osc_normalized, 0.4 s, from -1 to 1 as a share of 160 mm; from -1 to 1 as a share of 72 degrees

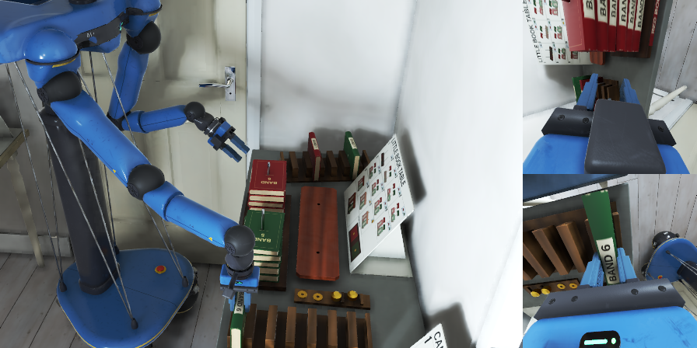R 693 -384 112, 0 0 -100, -96 -29 0, 28. L 430 228 158, 81 0 -58, -58 0 -81, 43. Base. Camera 1097 -1288 1209, -30 77 -57, 93 37 2

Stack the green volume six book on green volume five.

[-0.001, 0.000, 0.067, 0.000, 0.000, 0.000, 1.00, 0.000, 0.000, 0.000, 0.000, 0.000, 0.000, 0.10, 0.000, 0.000, 0.000]
